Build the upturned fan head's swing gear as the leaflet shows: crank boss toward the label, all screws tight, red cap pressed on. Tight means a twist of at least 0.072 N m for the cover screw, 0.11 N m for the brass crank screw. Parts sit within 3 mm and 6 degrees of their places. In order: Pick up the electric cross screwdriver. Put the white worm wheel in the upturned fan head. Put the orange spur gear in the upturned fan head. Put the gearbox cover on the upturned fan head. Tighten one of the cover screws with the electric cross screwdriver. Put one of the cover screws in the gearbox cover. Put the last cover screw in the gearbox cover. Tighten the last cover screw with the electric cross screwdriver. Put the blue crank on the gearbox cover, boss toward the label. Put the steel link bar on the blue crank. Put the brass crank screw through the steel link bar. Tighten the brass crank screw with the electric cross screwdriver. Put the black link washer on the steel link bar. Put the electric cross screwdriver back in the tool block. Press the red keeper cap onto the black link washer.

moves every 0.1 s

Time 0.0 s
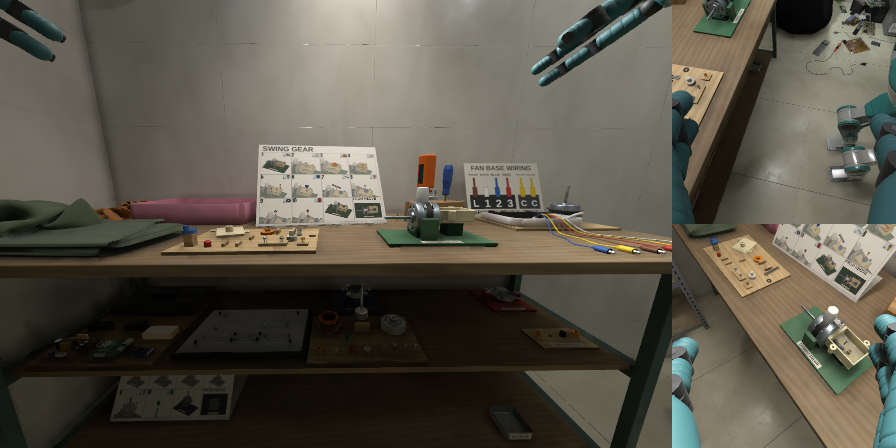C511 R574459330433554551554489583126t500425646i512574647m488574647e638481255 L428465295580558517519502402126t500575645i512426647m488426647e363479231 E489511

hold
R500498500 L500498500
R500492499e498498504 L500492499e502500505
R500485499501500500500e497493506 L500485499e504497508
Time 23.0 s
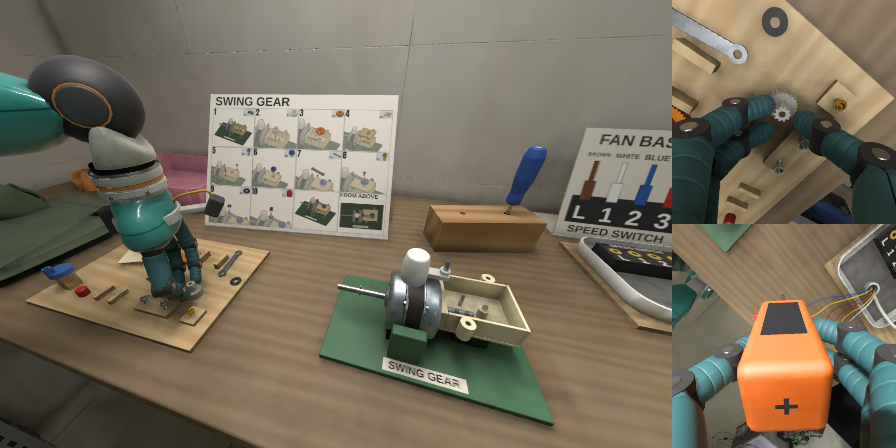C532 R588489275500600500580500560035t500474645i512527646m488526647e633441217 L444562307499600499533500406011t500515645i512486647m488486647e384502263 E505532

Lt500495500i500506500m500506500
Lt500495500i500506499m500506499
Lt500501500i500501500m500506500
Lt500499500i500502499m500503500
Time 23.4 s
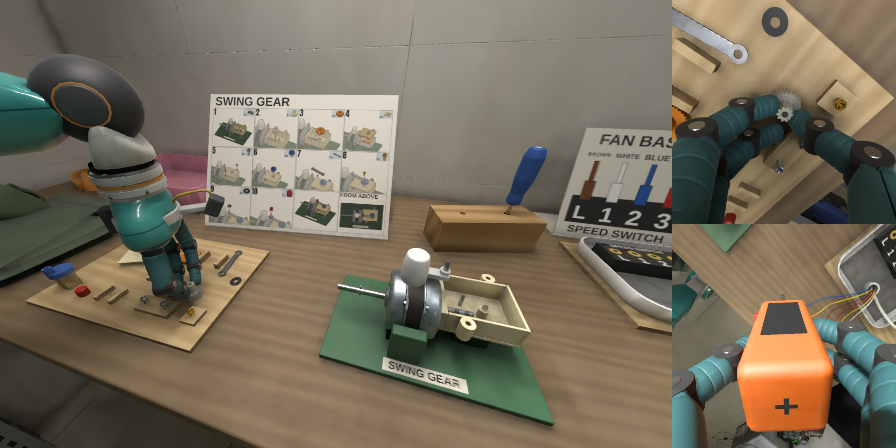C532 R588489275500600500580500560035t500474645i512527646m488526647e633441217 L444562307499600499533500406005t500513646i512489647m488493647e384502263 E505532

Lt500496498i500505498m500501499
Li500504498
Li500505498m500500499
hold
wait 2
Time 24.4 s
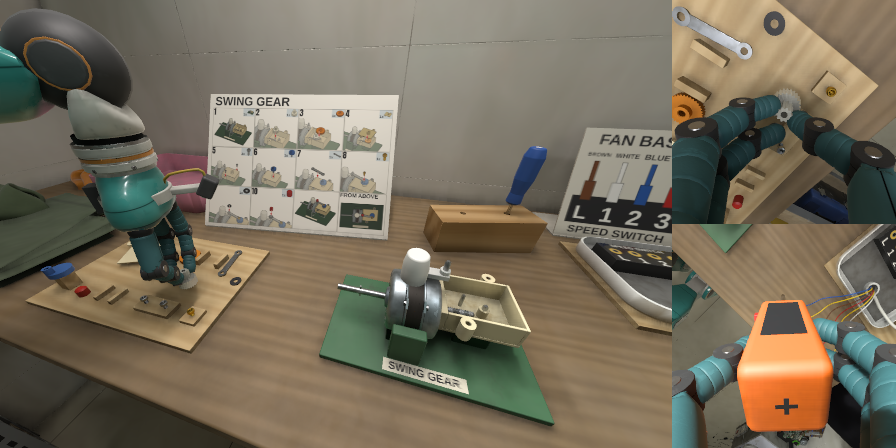C532 R588489275500600500580500560035t500474645i512527646m488526647e633441217 L444553307499600500529500404002t500511645i512489647m488494646e383499264 E505532

L516456498500510500500
L530462495500512500500e516484523
L542472494499513500500e525484529
L549479493499512500500e532482533
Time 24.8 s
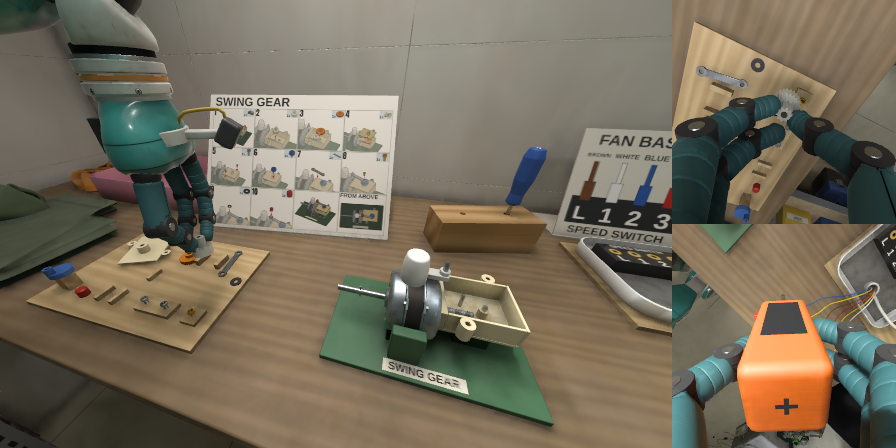C532 R588489275500600500580500560035t500474645i512527646m488526647e633441217 L458538305499600500511500401002t500511645i512489647m488494646e389491274 E505532

L552483493500511500500e537485532
L552483493500511500500e539483530
L552483493500511499500e542482527
L552484492500511499500e544479524
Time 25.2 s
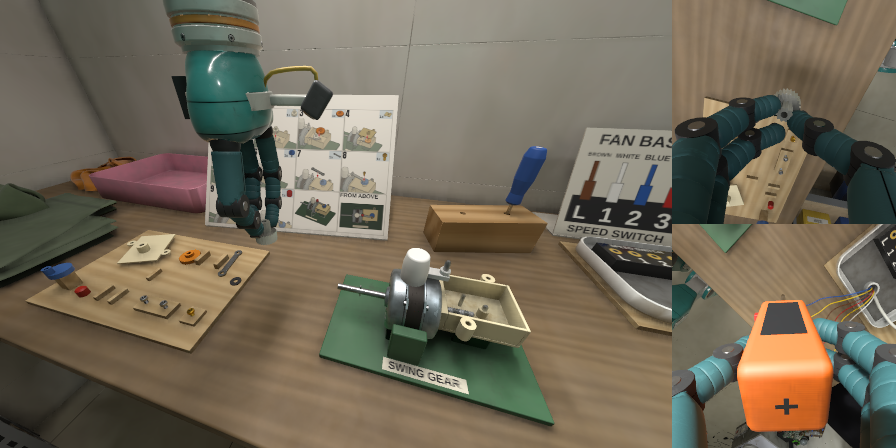C532 R588489275500600499580500560035t500474645i512527646m488526647e633441217 L481531302499600500495500400002t500511645i512489647m488494646e406483287 E505532

L553486492499512500500e547483520
L553488493500512500500
L554492492500511499500
L554494492500511499500
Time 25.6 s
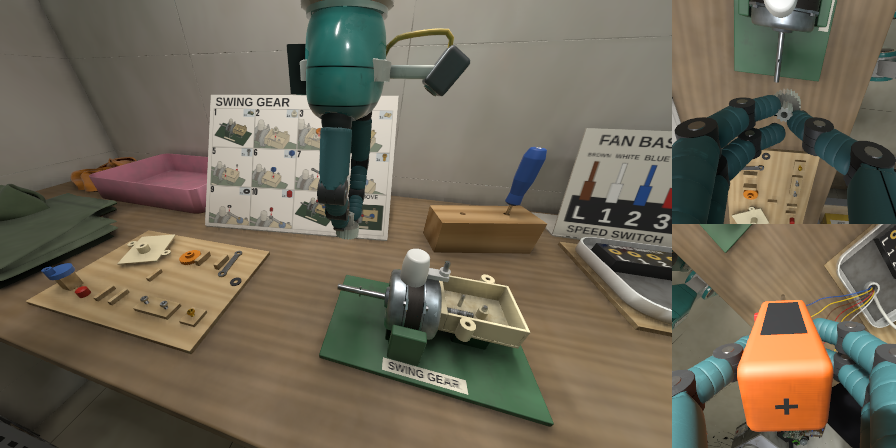C532 R588489275500600499580500560035t500474645i512527646m488526647e633441217 L504527298499600500478499403002t500511645i512489647m488494646e428479294 E505532

L554495493500511500500
L554497493500511500500
R500499500 L553502492501511499500
L549508493501511499500
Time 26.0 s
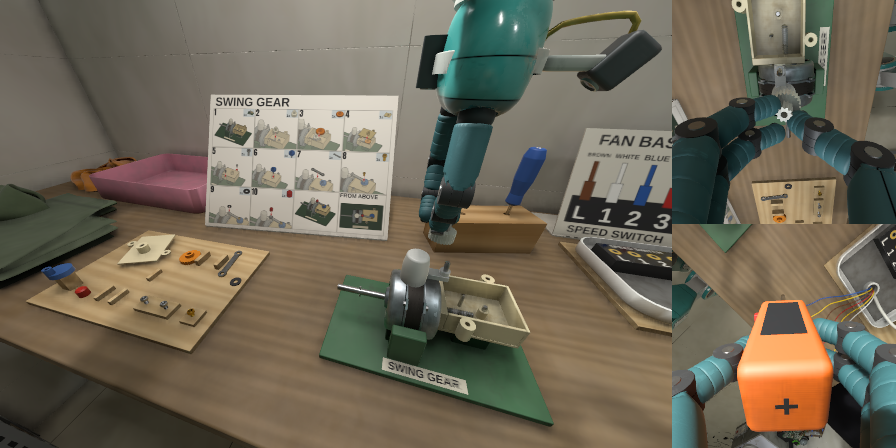C532 R588489275500600499580500560035t500474645i512527646m488526647e633441217 L525526296498600500463499407002t500511645i512489647m488494646e451476294 E505532

L535526495500508499500
L519541497500504499500
L506541499
L501529500
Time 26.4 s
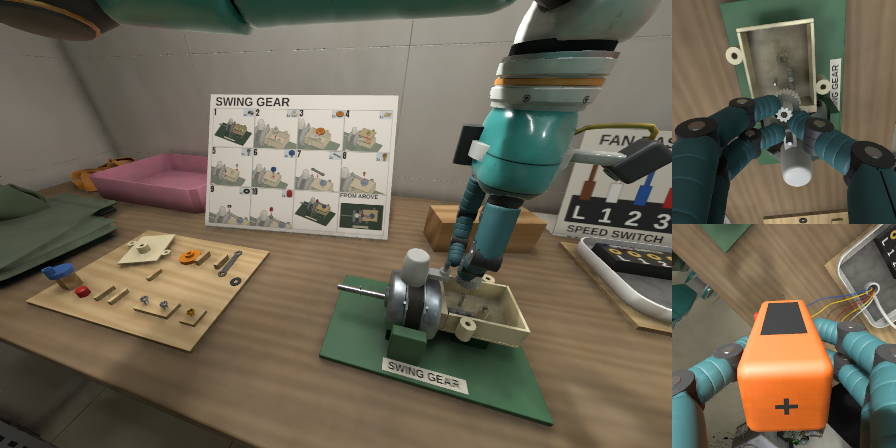C532 R588489275500600499580500560035t500474645i512527646m488526647e633441217 L535541294499600500456499410002t500511645i512489647m488494646e461482291 E505532

L499515500
hold
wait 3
Lm500503499
L501501500
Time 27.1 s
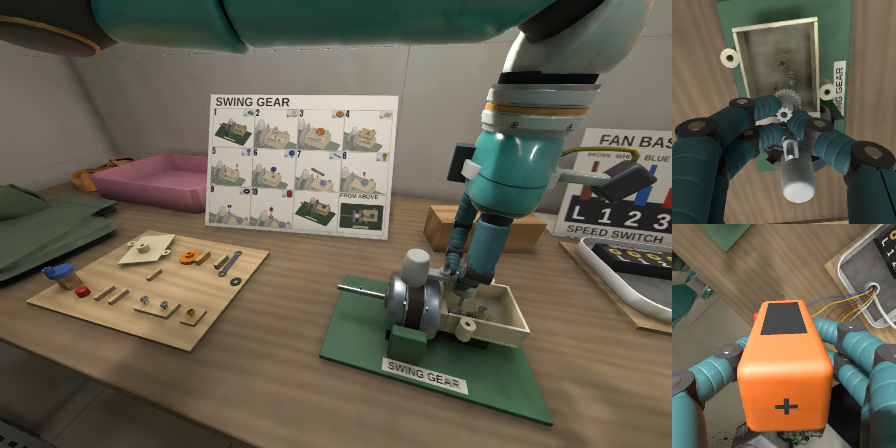C532 R588489275500600499580500560035t500474645i512527646m488526647e633441217 L535544294499600500456500410003t500511645i512489647m488493646e461484291 E505532

L502502501501500500500
L503503502502500500500
L503503502502500500500
L503503502502501500500m500499501
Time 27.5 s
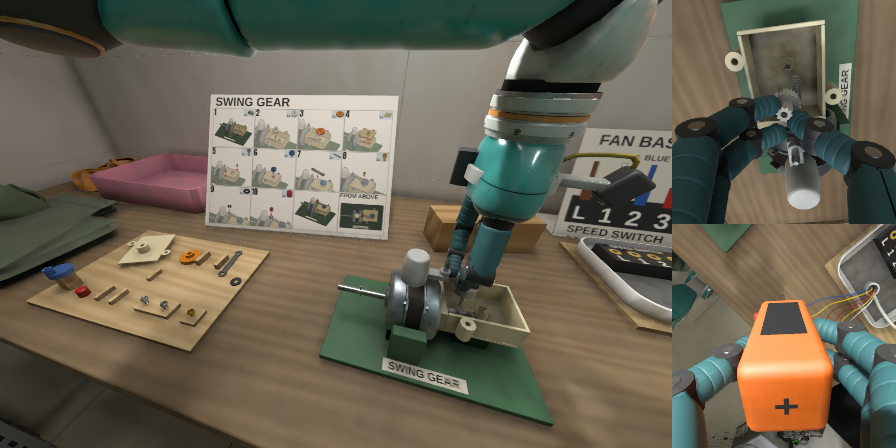C532 R588489275500600499580500560035t500474645i512527646m488526647e633441217 L536545295499600502456501410002t500511645i512489647m488495645e462484290 E505532

L503503502502501500500
L503504501
L502505501501500500500
L500505500
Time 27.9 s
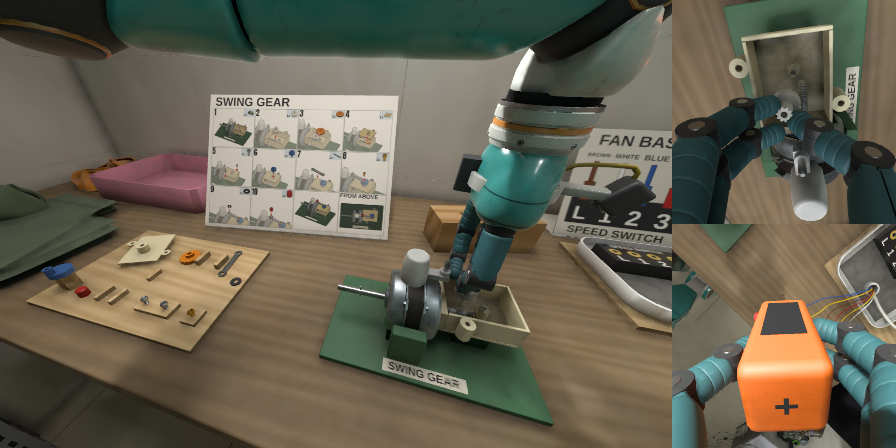C532 R588489275500600500580500560035t500474645i512527646m488526647e633441217 L537547296499600504455503411002t500511645i512489647m488494646e463485290 E505532

L500505500
L500506500
L500506500e500507499
L500505500
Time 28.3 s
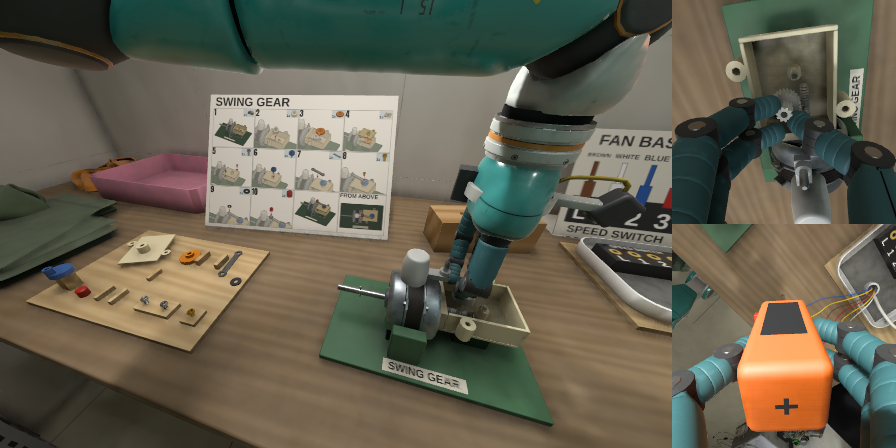C532 R588489275500600500580500560035t500474645i512527646m488526647e633442217 L537549296499600504456504410002t500511645i512489647m488494646e463486289 E505532

L500505500
L500504500
hold
hold
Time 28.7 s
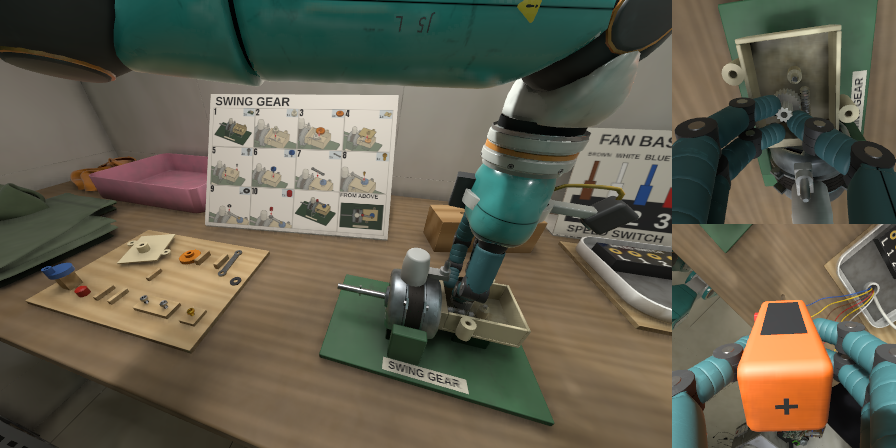C532 R588489275500600500580500560035t500474645i512527646m488526647e633441217 L537551296499600504456504410002t500511645i512489647m488494646e463487289 E505532

L499501500
hold
hold
Lt500498500i500503499
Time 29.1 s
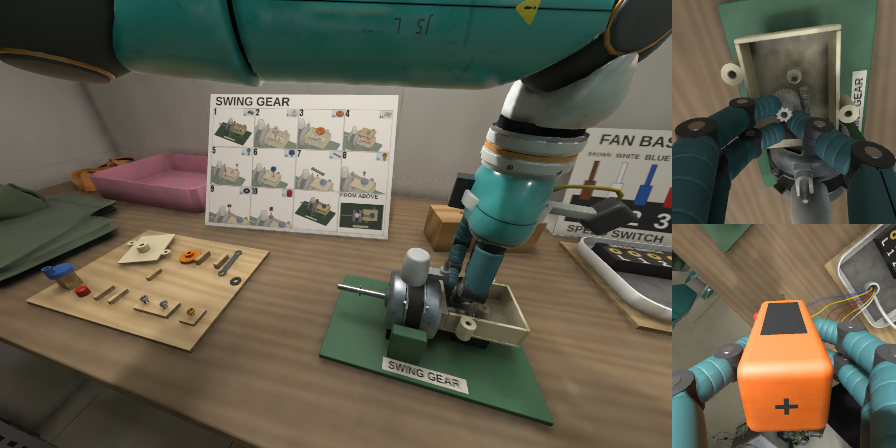C532 R588489275500600500580500560035t500474645i512527646m488526647e633441217 L537551296499600504455504411002t500511645i512490647m488494646e463487289 E505532

L500500500t500499500i500501500
Lt500501500i500499500m500499500
Lt500502499i500498500m500498500
Lt500503499i500496500m500496500
